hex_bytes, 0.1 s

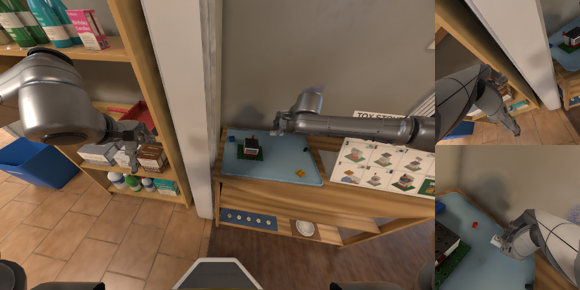R 297 460 551, 0 100 0, 5 0 100, 10, tips 16 38 134, 26 64 135, 7 64 135, -11 46 60. L -225 334 296, 0 100 0, 0 0 -100, 104, tips 9 10 133, 25 -112 135, 6 -113 135, -11 -113 131. Base. Camera 564, 0 71 70, 100 0 0

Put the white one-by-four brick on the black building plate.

9237AB7C47FD80182CFFF8008008008008008008008008008008008007FB800801800800800000800800800800800800800800800800800800800800800
